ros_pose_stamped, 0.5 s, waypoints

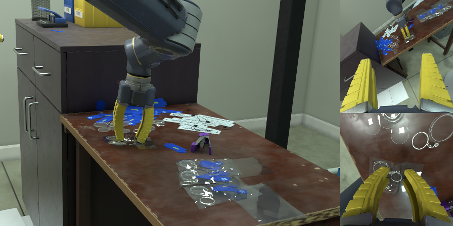R 657 18 9, -8 8 -99, 71 -70 -11, 35. L 448 288 219, 70 -54 -46, -70 -62 -35, 110. Camera -325 -728 450, 81 51 -28, 55 -84 5
right_pose: {position: {x: 0.6574, y: 0.0177, z: 0.0094}, orientation: {x: -0.921, y: -0.387, z: 0.021, w: 0.053}}
right_gripper: {position: 0.0354}
left_pose: {position: {x: 0.4478, y: 0.2875, z: 0.2190}, orientation: {x: 0.735, y: -0.432, z: 0.518, w: 0.066}}
left_gripper: {position: 0.1101}

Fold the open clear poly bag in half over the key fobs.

right_pose: {position: {x: 0.6560, y: 0.0173, z: 0.0045}, orientation: {x: -0.920, y: -0.386, z: 0.023, w: 0.054}}
right_gripper: {position: 0.0343}
left_pose: {position: {x: 0.4480, y: 0.2876, z: 0.2188}, orientation: {x: 0.736, y: -0.432, z: 0.517, w: 0.066}}
